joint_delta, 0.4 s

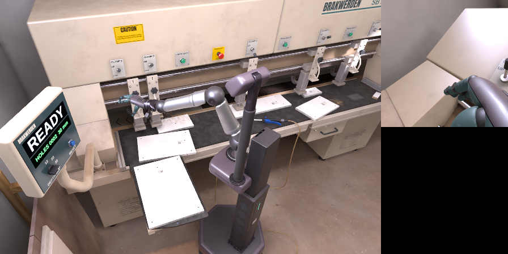R joints -44 27 -19 90 -7 -23 14, 663 357 405, 66 36 -66, 57 32 76, 96, tips 15 -12 123, 21 101 126, 4 107 125, -13 107 122, -28 104 102. Torso joints 784. Base. Camera -532 973 1327, 55 -53 -64, -70 -72 0

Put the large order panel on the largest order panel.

R616591687382364714613500t500500500i499504499m500500500r500500500 B500500500
